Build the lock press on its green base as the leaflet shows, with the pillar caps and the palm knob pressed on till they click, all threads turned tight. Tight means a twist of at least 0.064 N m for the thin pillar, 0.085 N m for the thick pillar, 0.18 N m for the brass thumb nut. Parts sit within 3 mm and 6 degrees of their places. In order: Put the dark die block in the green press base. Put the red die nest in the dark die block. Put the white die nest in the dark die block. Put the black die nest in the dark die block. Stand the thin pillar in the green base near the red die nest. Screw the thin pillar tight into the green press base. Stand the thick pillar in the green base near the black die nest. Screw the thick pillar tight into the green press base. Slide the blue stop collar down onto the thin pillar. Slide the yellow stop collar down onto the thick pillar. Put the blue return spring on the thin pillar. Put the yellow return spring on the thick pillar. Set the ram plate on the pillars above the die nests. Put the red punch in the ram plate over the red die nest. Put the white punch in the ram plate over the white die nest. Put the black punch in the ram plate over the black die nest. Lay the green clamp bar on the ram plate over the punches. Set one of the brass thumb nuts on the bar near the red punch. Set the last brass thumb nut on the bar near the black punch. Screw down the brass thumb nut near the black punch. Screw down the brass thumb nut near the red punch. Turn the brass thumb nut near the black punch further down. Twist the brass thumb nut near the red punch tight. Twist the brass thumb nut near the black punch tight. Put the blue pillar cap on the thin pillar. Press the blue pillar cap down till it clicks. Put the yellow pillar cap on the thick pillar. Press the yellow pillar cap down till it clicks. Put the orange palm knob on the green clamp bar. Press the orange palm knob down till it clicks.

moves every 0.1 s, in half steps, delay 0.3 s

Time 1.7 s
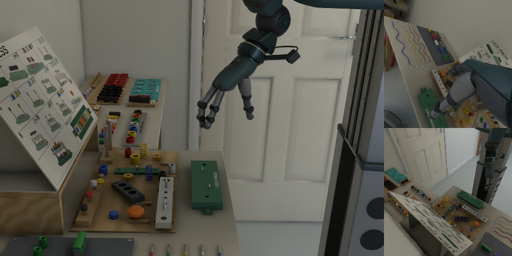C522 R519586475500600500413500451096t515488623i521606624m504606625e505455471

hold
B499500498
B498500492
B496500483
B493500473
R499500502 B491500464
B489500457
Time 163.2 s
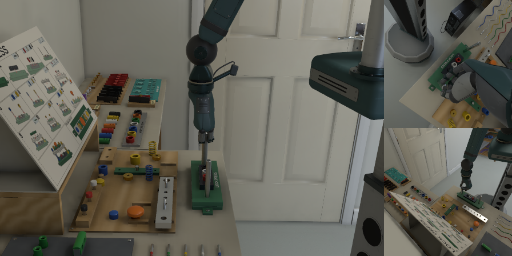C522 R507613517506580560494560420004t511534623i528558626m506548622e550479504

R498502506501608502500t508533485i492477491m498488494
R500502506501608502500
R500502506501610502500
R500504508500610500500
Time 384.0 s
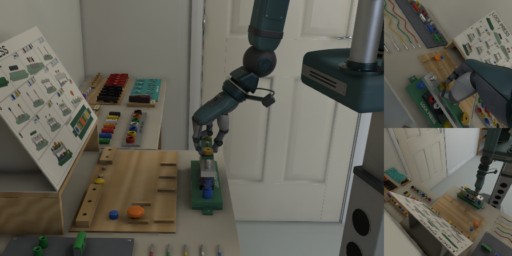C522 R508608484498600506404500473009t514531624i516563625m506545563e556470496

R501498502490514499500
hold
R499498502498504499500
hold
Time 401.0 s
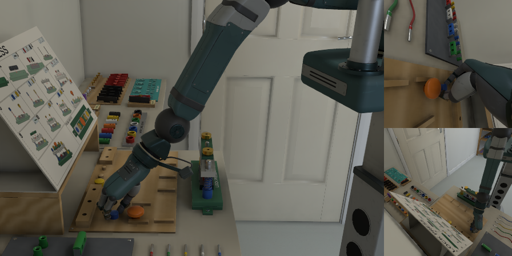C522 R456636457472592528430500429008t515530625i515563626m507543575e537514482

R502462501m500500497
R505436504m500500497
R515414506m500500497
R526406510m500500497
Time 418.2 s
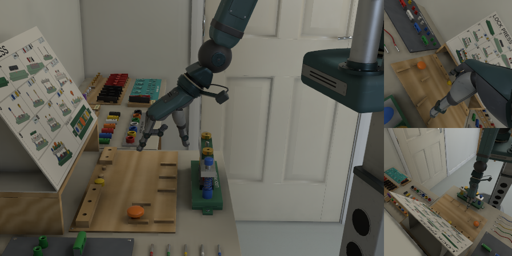C522 R482605483495599511405498468069t515489624i516604625m506544578e551475496

R477486506t500516501
R459486511506496502500t500512500i500493499
R443490517508494502500t500511500i500492499
R434496518508494502500t500513500i500489500
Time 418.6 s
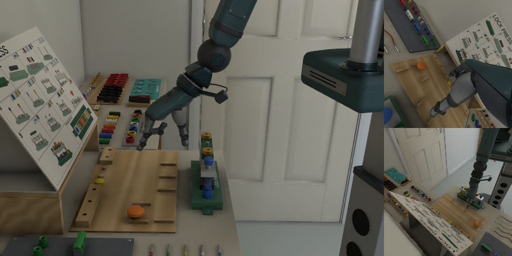C522 R481605483494599511405498468062t515494624i515597626m506544575e551475496

R430498517509494505500t500513500i500488500
R430500519509492505500t500511500i500488500
R432502520510492503500t500499500i500499500
R434512518510494503500t500503499i500495499m500500498
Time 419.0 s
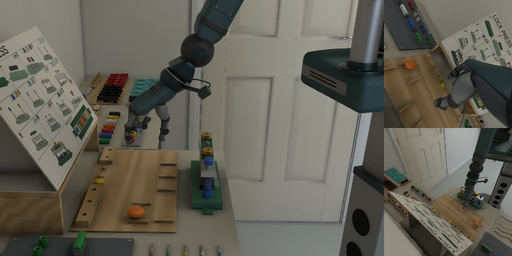C522 R470603486493598516406499465039t515510625i515585625m506544575e549478498

R437524517507494504500t500502500i500495500m500500499
R443538517507494504500i500495500
R450548514507494504500t499500500i499500500m500500501
R462558510506496502500t500505499i500495499m501500500
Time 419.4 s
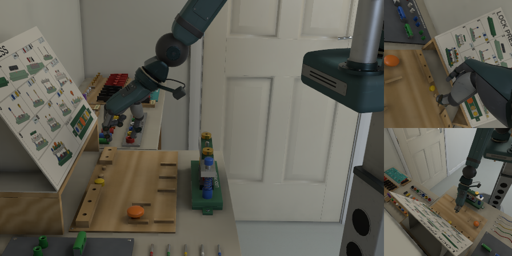C522 R455604490490597522409500459028t515517624i515577625m506544574e543486500

R473564507504496501500t500502500i500499500m500500501
R482568505t500504500i500495500m500500499
R489566503t500508499i501492499m500500497
R496554501t500499500i500501500m500500501
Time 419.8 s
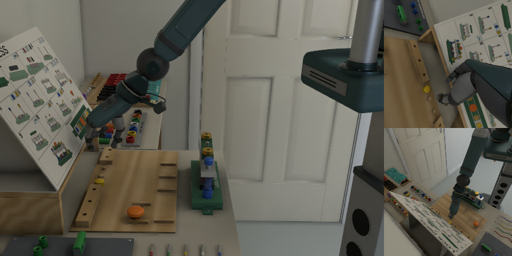C522 R444613493488596526410500456022t515521624i515572625m506543574e537499500

R500538500
R500520500m500500502
hold
hold
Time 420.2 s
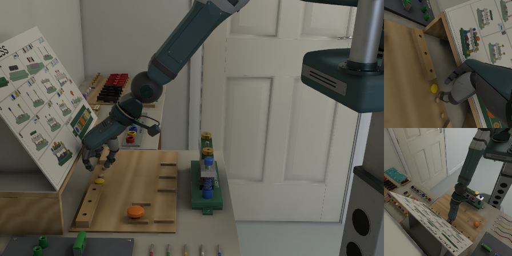C522 R441627494487595527411501455013t515527624i516566625m506543572e534512501

hold
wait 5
R500512500
R500526500
R502532501
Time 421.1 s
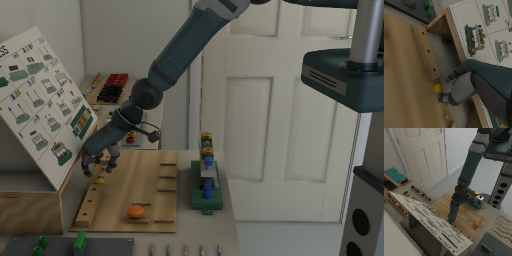C522 R441629493487595527411500455020t515522624i515571625m506543574e533514501

R500528500
R500516500
hold
R502500501
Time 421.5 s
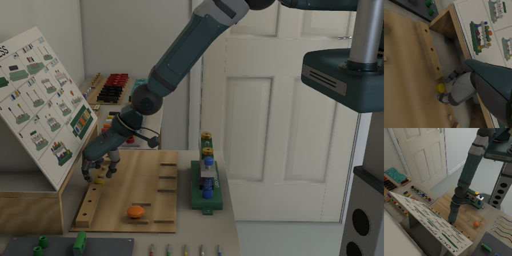C522 R441634493487595527411501455020t515522624i515571625m506543574e533518500

hold
R500500500t500505500i500496500
hold
Ri500496500
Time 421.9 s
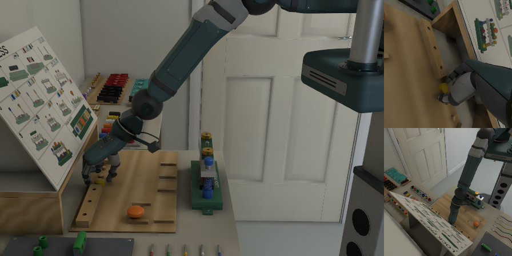C522 R441636493487595527411500455020t515522624i515571625m506543574e532520500

Rt500504500i500496500
Rt500503500i500496500
Rt500503500i500496500
Rt500501500i500498500
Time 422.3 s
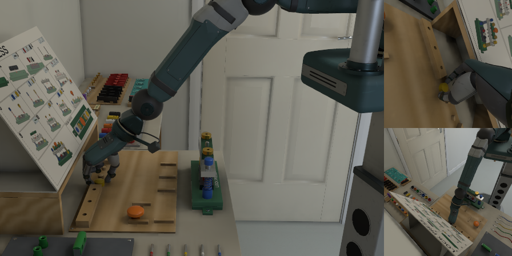C522 R441636493487595527411500455013t515527624i516567625m506543574e532520500

Rt500506498i500494498m500500498
Rt501511497i502489497m500500497
Rt501512496i502488496m500500497
R502496501t501513497i502488497m500500497
R502474501t501512497m500500497
R504446501m500500497
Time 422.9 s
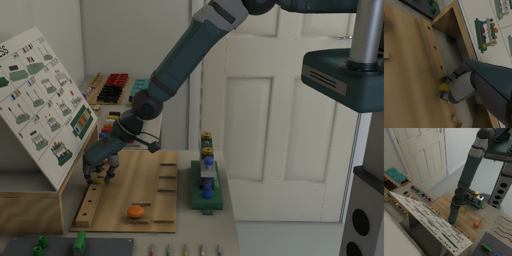C522 R441636493487595527411500455010t515529624i515565625m506543573e532520500

R513420504m500500497
R526406510500500500500
R543406517500502500500i501488496m500500497
R560416522
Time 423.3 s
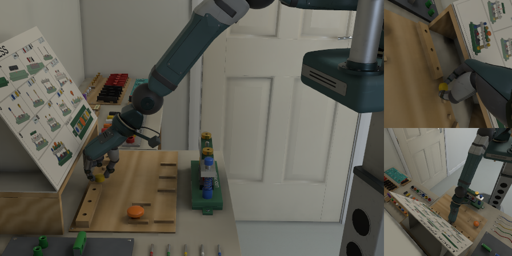C522 R441631494487595527411500455009t515530624i516564625m507543569e533515501

R575434528500504500500m500500497
R588450534501504498500
R596468536501506498500
R599482538501506498500m500501499
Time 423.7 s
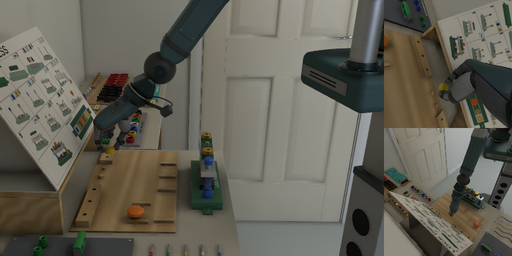C522 R450612496486595527410500456009t515530624i515564625m507543566e539494502

R601492538501506498500
R599498538501508498500
R598500537501508498500
R598502537501508498500
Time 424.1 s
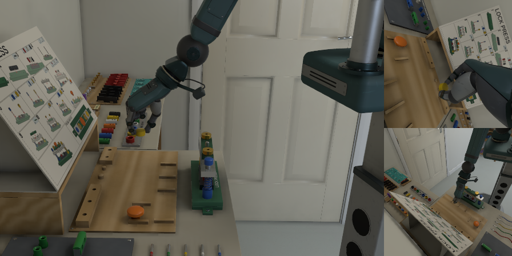C522 R469604503487595528409499459009t515530624i515564625m507544564e548478505

R596504536500508500500
R592506535500510500500
R578508531501508498500
R559510526501506498500
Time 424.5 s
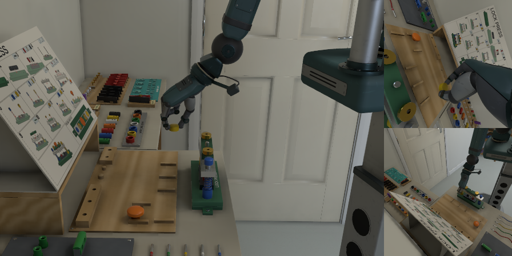C522 R490604510489595528407500464010t515530624i515564625m507544563e554470509

R533508516
hold
R501500502
hold
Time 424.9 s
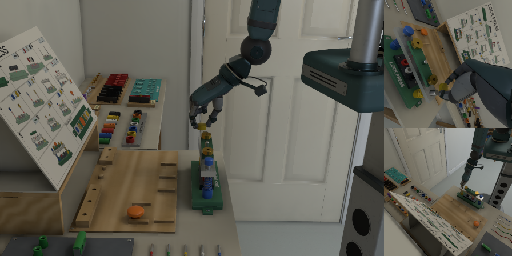C522 R507605516490595529405500470010t515530624i515564625m507544563e557468512

hold
hold
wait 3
R502508501
R502516499
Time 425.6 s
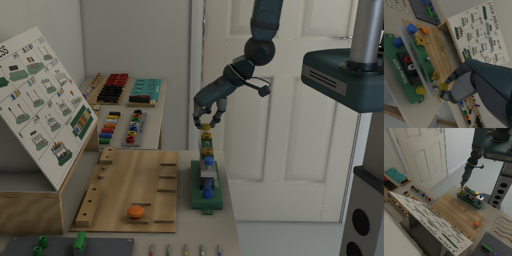C522 R508606517491595529405500470010t515530624i515564625m507544563e557468513

R500518500
R500516500
R502510501
hold
hold
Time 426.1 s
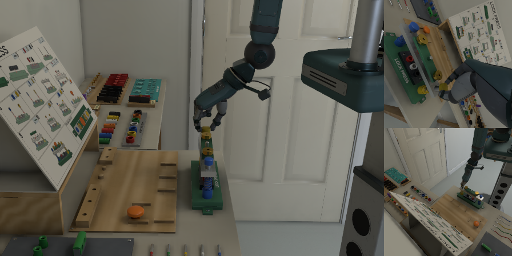C522 R508608517491595529405500470010t515530624i515564625m507544563e555470513

Rt500509498i501491498
Rt500503499i500497499
Rt500499500i500501500
R500500500t500497500i500503500
Rt500496500i500504500
hold
Rt500497500m500499503
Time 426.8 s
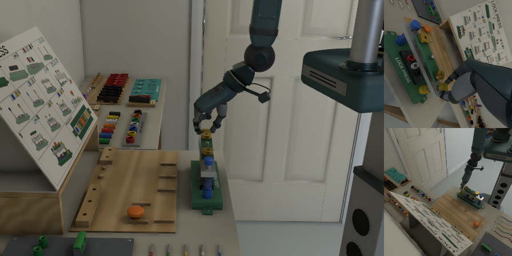C522 R508610517491595529405500470012t515528624i515566625m507544563e554471513

Rm500500506
Rm500499507
Ri500501500m500500506
R500496500m500500505
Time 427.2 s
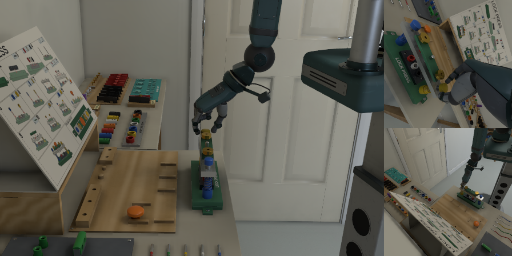C522 R508610517491595529405500470017t515525624i515569625m507544565e554471513

R500480500m500500502
R500462500498502499500m500500502
R502450501494508500500m499500502
R501448502490512499500
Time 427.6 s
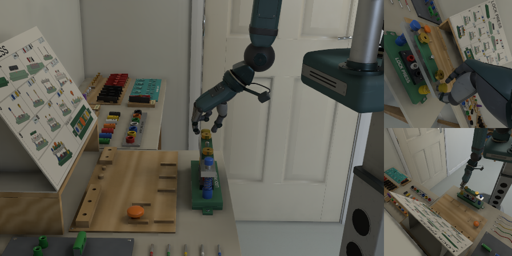C522 R508609517491595529405500470018t515524624i515570625m507543572e554471513

R499472504490514499500
R499500502490512499500
R499510502
R498504501498502499500
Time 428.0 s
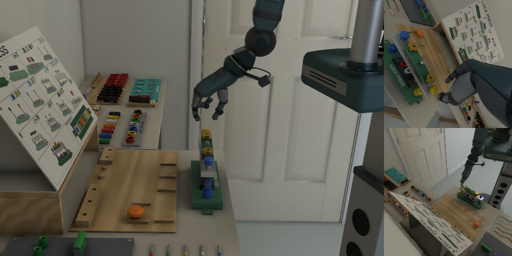C522 R508599517493596525403499476018t515524624i515571625m506543574e562463512

R500500500
hold
hold
Rt500496501i500505501m500500504
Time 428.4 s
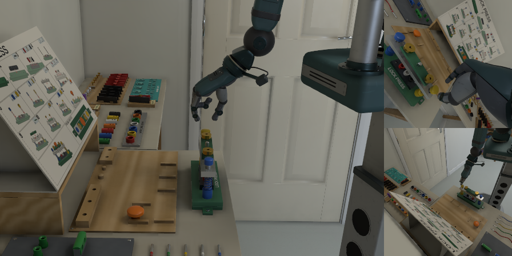C522 R508600517494597522402499480018t515524624i515571625m506543574e562463513

Rt500485502i502516502m499503520
Rt500473501i505526501m499524542
Rt500469498i505527498m499555545
Rt500477497i507519497m501554530
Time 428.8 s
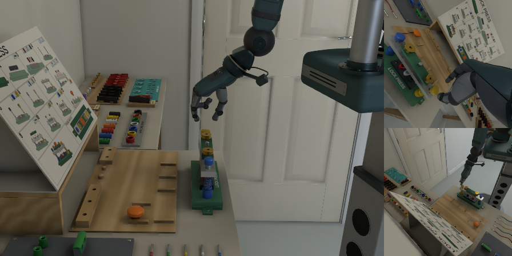C522 R508600517494597522402499480021t515522625i515574626m506543576e562463513

Rm501541509
Ri503504499m501519500
hold
Rt500505501i500493501m501493500
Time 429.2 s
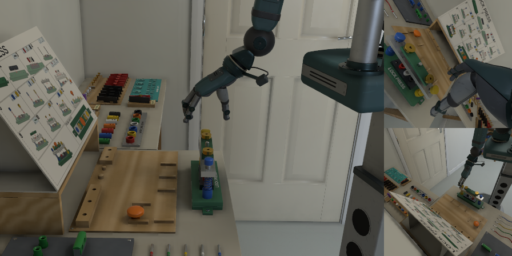C522 R508600517494597522402499480093t515490624i522603625m505594626e562463513

R500496500t500511501i500488501m501487500
R500492500498502499500t500515501i500487500m500487500
R500490500498504499500t500513500i500489500m500488500
R499490502496504499500t500512500i500488500m500488500
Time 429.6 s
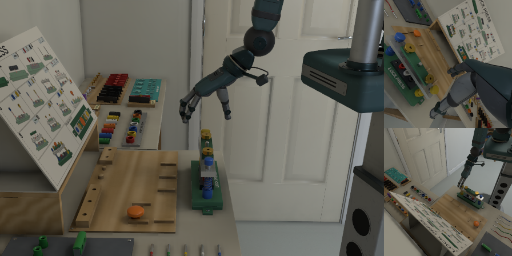C522 R508600517494597522402499480095t515491624i524601625m506601625e562463513

R499494502496506499500t500512500i500487500m500488500
R499494502496506501500t500513500i500488500m500488500
R500494500494508500500t500511500i500488500m500488500
R502496501494510500500t500510500i500495500m500495500
